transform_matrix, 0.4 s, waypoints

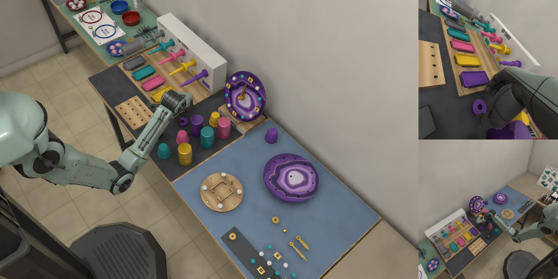R 627 176 62, 2 -1 -100, 77 64 1, 59, tips 20 17 149, 31 95 150, 8 95 150, -13 48 80. Base. Camera 131 -614 1210, 36 44 -82, 78 -63 1
matrix: -0.639 0.769 0.020 0.627 0.769 0.640 -0.014 0.176 -0.024 0.006 -1.000 0.062; gripper: 0.059; thumb: 0.020 0.017 0.149; index: 0.031 0.095 0.150; middle: 0.008 0.095 0.150; ring: -0.013 0.048 0.080
base: 0.000 0.000 0.000

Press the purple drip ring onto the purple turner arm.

matrix: -0.629 0.777 0.018 0.629 0.777 0.629 -0.014 0.171 -0.022 0.005 -1.000 0.043; gripper: 0.058; thumb: 0.019 0.016 0.149
base: 0.001 0.000 -0.001
